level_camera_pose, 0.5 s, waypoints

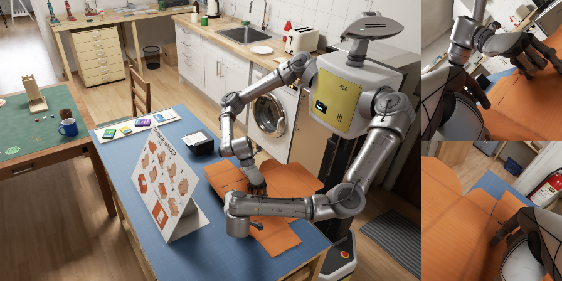R 194 974 924, 1 100 -1, 46 -1 -89, 55, tips 11 2 133, 17 98 136, 7 47 78, -11 44 69. L 77 929 815, -12 88 45, -4 45 -89, 29, tips 14 -18 123, 17 -80 123, 7 -47 81, -11 -44 71. Base. Camera 992, -1 59 81, 100 1 0
R549744481501600499546499411055t500500500i500500500m500500500r500500500 L519732454488588545496545411029t500500500i500500500m500500500r500500500 B500500500

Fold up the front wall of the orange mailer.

R548748482500600500547500412052t500503501i499500500 L532731460482587546517549414024t501495499r500501500 B500501500
